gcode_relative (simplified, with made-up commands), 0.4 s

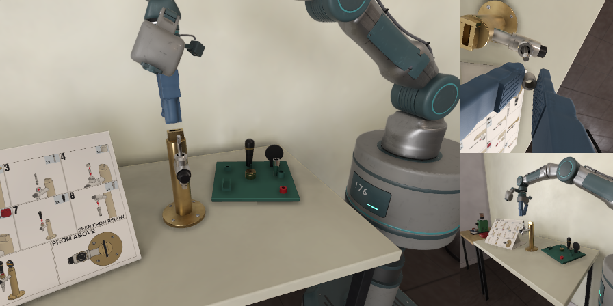R 739 -28 322, 1 12 -99, 0 99 12, 15. Base. Camera 823 519 497, -32 -84 -43, -93 36 -2

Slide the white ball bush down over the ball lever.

G91 G1 X-3.7 Y-1.2 Z-11.2 A0.5 B0.3 C0.5 S11.5
